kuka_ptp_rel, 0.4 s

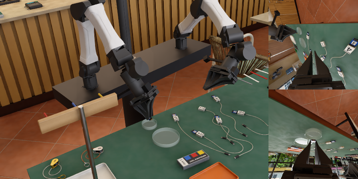R joints 2 8 134 3 81 -12, 421 -267 44, 56 19 -80, -31 95 1, 14. L joints 21 51 66 38 44 25, 489 -7 90, 2 -78 -63, 12 62 -77, 8. Camera 1195 -879 717, -71 51 -49, 63 78 -9

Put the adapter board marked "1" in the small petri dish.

R: PTP_REL {A1 -0.20, A2 2.05, A3 2.59, A4 -4.76, A5 -0.10, A6 -0.13}
R: GRIP(10.2)
L: GRIP(8.1)
